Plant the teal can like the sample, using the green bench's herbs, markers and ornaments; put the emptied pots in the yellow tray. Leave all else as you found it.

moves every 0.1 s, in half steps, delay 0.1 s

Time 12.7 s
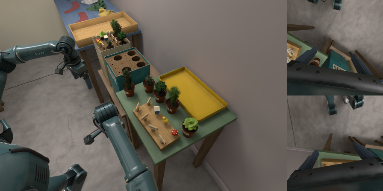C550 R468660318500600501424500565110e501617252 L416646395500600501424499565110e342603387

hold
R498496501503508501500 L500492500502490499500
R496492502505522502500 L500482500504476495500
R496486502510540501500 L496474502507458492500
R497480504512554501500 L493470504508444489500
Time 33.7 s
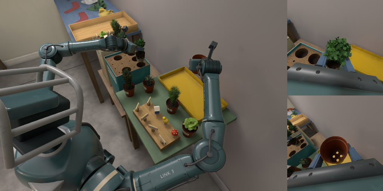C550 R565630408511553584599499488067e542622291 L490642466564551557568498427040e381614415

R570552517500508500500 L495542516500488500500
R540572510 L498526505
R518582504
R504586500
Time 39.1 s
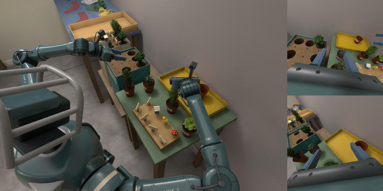C550 R539641393505551586600498495095e546625273 L466631426577553535542500409056e350617408

R408482461501490502500 L480572454498516501500
R408480461500490500500 L491584480
R406482460500490500500 L498588492500502500500
R406480460500492500500 L499586498
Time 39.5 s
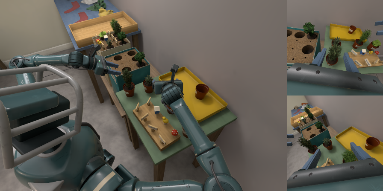C550 R518637384499551586600499502095e545622268 L461646415580554526531500405056e342625407

R409484463501492502500e493476499 L499572498
R417492465501492502500e492478502 L499556498
R446514475500494500500e497494504 L500530500
R476532490500496500500e502508504 L501510502
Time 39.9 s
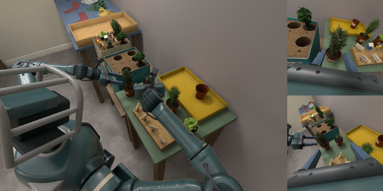C550 R498633376493550587600499508095e544617268 L461662415581554525530500405056e341631408

R492526498
L500500500
hold
hold
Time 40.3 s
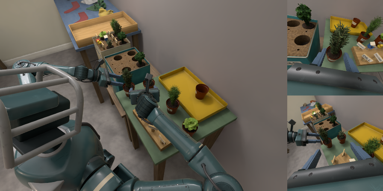C550 R494638375492550586599499510095e544619268 L461663415580554525531499405056e342631408

hold
hold
L515514503501500502497
L532528505
L540532510e544484522
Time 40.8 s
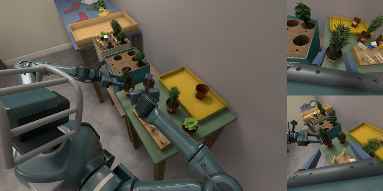C550 R495637375492550586599499510095e544619268 L463665416580554526531500405056e343631409

L539530513e545490521
L538528511
L534524509500500500497
L519512506
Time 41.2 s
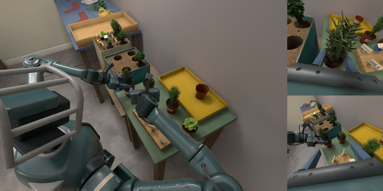C550 R495637375492550586600499510095e544619268 L472672418580554526531500405050e353629413

L505504502500500500497
hold
L500500500500500500497
hold
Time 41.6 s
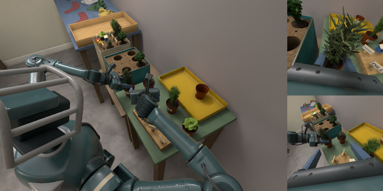C550 R495637375492550586599499510095e544619268 L474673418580554526531500405044e356629415

L500500500500500500497
hold
L500500500500500500497
hold
